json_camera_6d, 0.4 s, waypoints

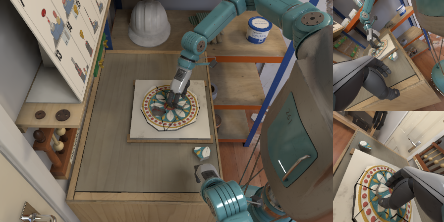R 47 -39 1036, -1 61 79, -56 65 -51, 37, tips 16 20 124, 21 71 125, 4 72 125. L 112 224 786, -1 62 79, 22 77 -60, 50, tips 15 -14 125, 21 -79 126, 4 -79 125. Base. Camera 842, 1 -62 -79
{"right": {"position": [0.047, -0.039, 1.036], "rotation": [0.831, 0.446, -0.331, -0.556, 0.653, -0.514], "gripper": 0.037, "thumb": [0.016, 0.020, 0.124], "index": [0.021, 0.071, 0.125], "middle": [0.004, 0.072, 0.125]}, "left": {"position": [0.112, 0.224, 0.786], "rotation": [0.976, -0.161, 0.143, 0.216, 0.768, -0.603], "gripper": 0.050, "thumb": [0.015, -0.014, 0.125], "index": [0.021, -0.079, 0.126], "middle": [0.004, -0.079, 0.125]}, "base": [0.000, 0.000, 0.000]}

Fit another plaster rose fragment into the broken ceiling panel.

{"right": {"position": [0.047, -0.039, 1.036], "rotation": [0.831, 0.446, -0.331, -0.556, 0.653, -0.514], "gripper": 0.043, "thumb": [0.016, 0.017, 0.125], "index": [0.021, 0.075, 0.125], "middle": [0.004, 0.076, 0.126]}, "left": {"position": [0.112, 0.224, 0.786], "rotation": [0.976, -0.162, 0.143, 0.216, 0.768, -0.603], "gripper": 0.050, "thumb": [0.015, -0.014, 0.125], "index": [0.021, -0.080, 0.126], "middle": [0.004, -0.079, 0.125]}, "base": [0.000, 0.000, 0.000]}
